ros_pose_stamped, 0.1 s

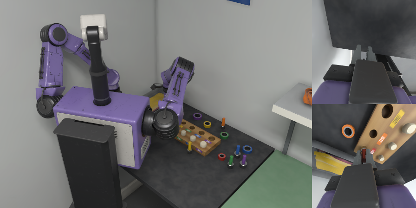R 591 -125 73, 0 0 -100, -98 -20 0, 15. L 360 100 168, 0 0 -100, -48 -88 0, 20. Base. Camera -874 -492 1159, 79 24 -57, 28 -96 -2
right_pose: {position: {x: 0.5914, y: -0.1254, z: 0.0734}, orientation: {x: 0.775, y: -0.632, z: 0.000, w: 0.002}}
right_gripper: {position: 0.0152}
left_pose: {position: {x: 0.3604, y: 0.1003, z: 0.1679}, orientation: {x: -0.969, y: 0.246, z: -0.001, w: 0.000}}
left_gripper: {position: 0.0202}
base: {forward: 0.0000, left: 0.0000, turn_left: 0.000}

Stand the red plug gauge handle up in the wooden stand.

right_pose: {position: {x: 0.5924, y: -0.1259, z: 0.0663}, orientation: {x: 0.775, y: -0.632, z: 0.000, w: 0.001}}
right_gripper: {position: 0.0083}
left_pose: {position: {x: 0.3607, y: 0.1000, z: 0.1679}, orientation: {x: -0.969, y: 0.246, z: 0.000, w: 0.000}}
